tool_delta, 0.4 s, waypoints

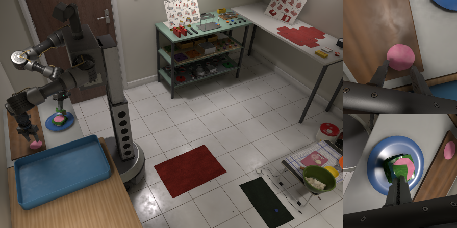R -778 1277 1453, -15 91 -39, -32 -41 -85, 3. L -883 1310 1185, 0 100 0, 100 0 -6, 47. Base. Camera 1376, 0 67 74, 100 -1 0

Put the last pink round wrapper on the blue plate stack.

R500509520500500500501 L501500508 B500500500
